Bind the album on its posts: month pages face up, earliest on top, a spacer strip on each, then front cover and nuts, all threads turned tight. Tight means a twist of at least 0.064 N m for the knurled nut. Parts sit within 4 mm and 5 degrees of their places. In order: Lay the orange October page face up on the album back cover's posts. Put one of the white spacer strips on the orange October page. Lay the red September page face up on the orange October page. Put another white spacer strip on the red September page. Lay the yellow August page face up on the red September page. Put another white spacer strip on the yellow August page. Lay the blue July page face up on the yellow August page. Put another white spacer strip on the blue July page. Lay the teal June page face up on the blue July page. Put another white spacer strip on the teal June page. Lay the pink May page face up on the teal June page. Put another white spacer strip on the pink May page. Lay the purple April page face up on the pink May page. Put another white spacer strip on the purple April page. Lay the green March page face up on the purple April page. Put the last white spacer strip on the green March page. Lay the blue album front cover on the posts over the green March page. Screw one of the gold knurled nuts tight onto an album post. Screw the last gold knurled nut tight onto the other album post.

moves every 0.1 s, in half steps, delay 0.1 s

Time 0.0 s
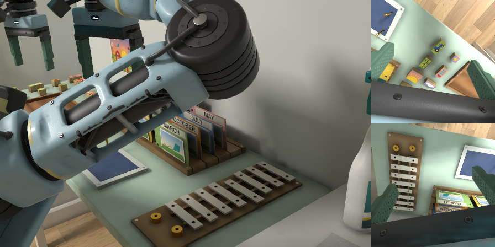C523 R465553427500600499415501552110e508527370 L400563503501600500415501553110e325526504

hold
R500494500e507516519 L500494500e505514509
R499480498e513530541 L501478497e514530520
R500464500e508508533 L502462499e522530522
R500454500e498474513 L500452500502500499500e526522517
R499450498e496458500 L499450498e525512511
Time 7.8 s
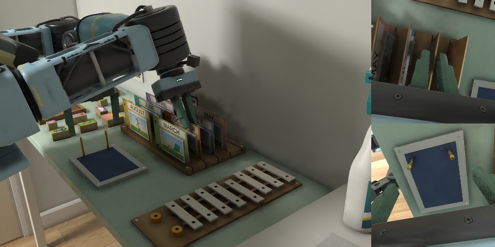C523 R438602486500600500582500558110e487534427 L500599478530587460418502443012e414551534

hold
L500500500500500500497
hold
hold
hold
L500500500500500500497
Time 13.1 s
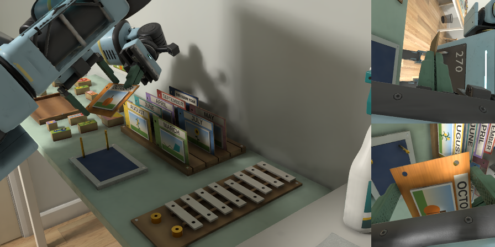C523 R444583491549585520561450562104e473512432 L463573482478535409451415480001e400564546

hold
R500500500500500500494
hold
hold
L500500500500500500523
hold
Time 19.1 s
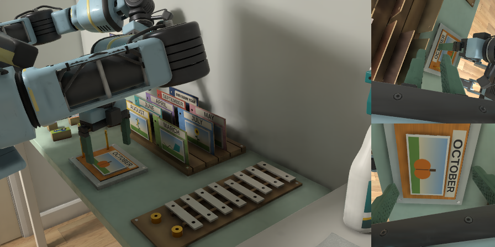C523 R449613472500600500560500580110e496539415 L472573514508578438436456437023e392547553

R547494442500464500500e525490429 L544536523521510476500
R548494441500464500500e522488424 L550540528523512472500
R548494443500462500500 L551540527523512472500
R546496444498462501500 L550538528522512475500
R547496442497462499500 L549536527522512475500
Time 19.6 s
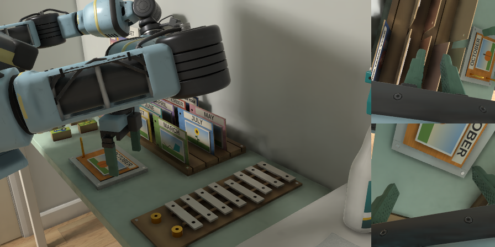C523 R462611456500600501527499596110e502537395 L484583521521585452422485439023e396549551

R547494442499464498500 L537528520518508480500
R546494444500464500500 L523518512511504487500
R546494444500462500500e498500419 L511508507505502492500
R547496442500462500500e493500418
R547496442499462498500e489502420 L500500500
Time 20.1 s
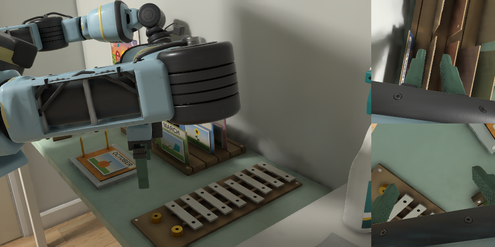C523 R475610440500600501492499600110e504538372 L492589525530586460418502443023e399551549

R547498442497462499500e486506427
R545500443500464500500e481508422
R546506440500464500500
R544514441499464498500
R540518446499466498500
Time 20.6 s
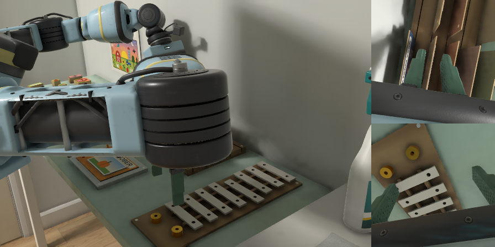C523 R488610424500600501457499590110e499540350 L492589525530587460418502443023e399552549

R529516459497474499500
R520512474498484501500
R509506488500492500500
R502502496
hold
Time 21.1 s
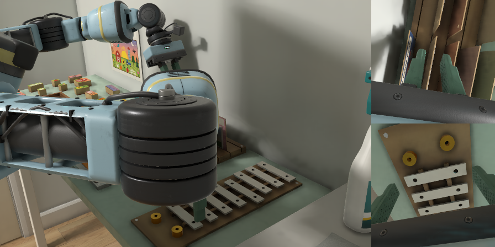C523 R493614415500600500442499582110e495544339 L492589525530586460418502443023e399551549

hold
R502508503 L502512499
R503516505500498500500 L501524497
R501526506 L501536497e498510501
R500532504 L502540499
R501526502 L502534499
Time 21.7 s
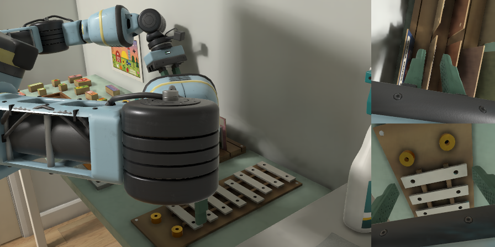C523 R494617416500600500442499581110e495545341 L492594524530587460418502443023e398553549

R500514500 L500522500
R500506500 L500510500
hold
R500500500 L500500500
hold
R500500500500500500494 L500500500500500500494
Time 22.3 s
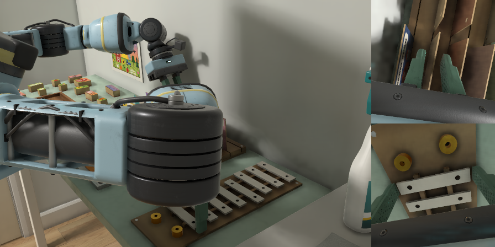C523 R494621417500600500442500581110e496546342 L492599524530587460418502443023e398556549

hold
hold
R500500500500500500494 L500500500500500500494
hold
L500500500500500500496
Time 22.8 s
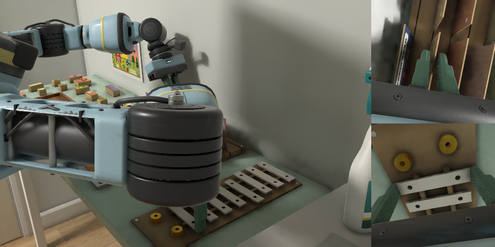C523 R494621417500600500442500581104e496546342 L492599524530587460418502443011e398556549

hold
L500500500500500500497
hold
hold
hold
hold
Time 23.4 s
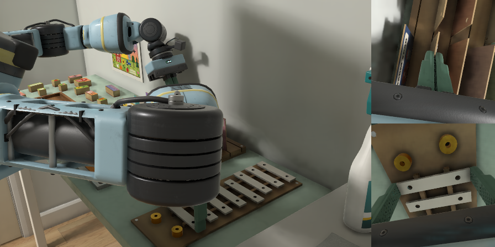C523 R494621417500600500442500581103e496546342 L492599524531586460418502442001e398556549

hold
R500492500
R498480501 L500498500
R493462509500504500500e503480505 L500492500
R486448520500512500500e504470519 L500480500
R474448539500524500500 L500460500
R460458554500532500500 L498440501
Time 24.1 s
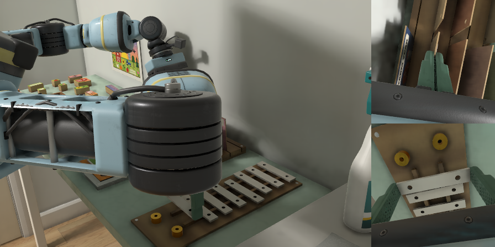C523 R492613419500600501445500584103e496542343 L492597524530586460418502442001e399555549

R454470560500536500500 L500422500
R453478561501538502500 L500412500
R453488558501538502500e515478572 L499410498
R453494558500538500500 L497414495499500503500e505450490
R453494558500538500500 L492430472492494510500
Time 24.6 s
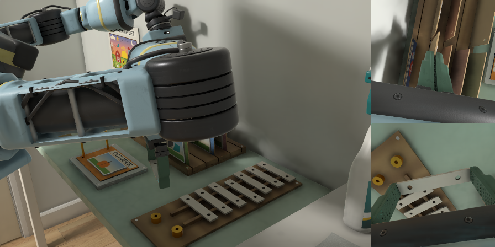C523 R480606434500600500476500597103e502536361 L492576524530586460418502443001e400545548

R452496559501538502500 L491448447487490517500
R452500557501536502500 L489476432481488523500
R454498556501536502500 L487488424478486525500
R452496557500538500500 L485494425478486525500
R452496557500538500500e488488577 L487492431481486523500
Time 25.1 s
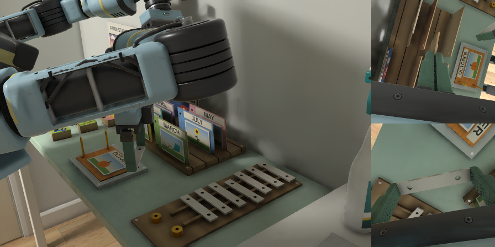C523 R467605450500600500512500599103e503533384 L489564510520585450425481437001e404539543

R452498557503538501500e483488576 L490494448485490518500
R452498557503538501500 L496498465490494511500
R452498557500536500500 L498500485494496506500
R452498557500536500500
R453496558500538500500
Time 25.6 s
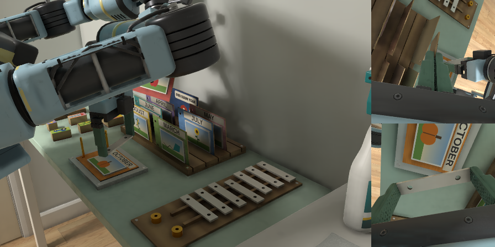C523 R454604466500600500546500589103e498531405 L487563497512580442435462434001e407540541

R453496558501538502500e464492568
R452498557501538502500
R454498556502536499500
R456504552500530500500
R462512546500522500500
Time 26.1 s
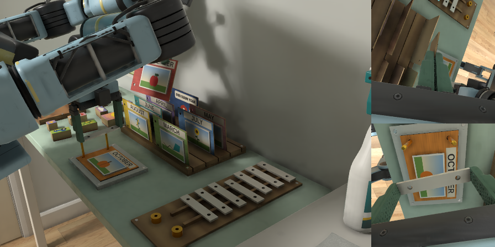C523 R441603482500600500575500567103e488529424 L487563498512580442435462434001e407540541

R476514533
R489510516
R496506505
hold
R500500500500502500500
